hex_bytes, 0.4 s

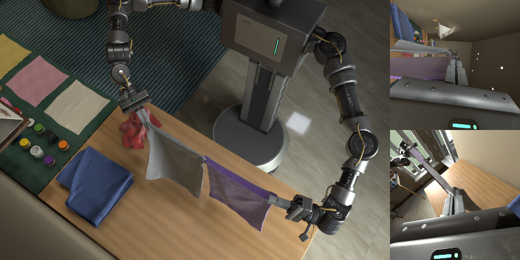R -204 1210 642, 46 51 -73, -88 16 -45, 3. L 222 1221 361, -94 -16 30, 19 -98 9, 3. Base. Camera 2482, -2 89 46, 100 3 0

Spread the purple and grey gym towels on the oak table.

80D7FA7F9800800800FFF80A8088047EF7EC812FE0800800800
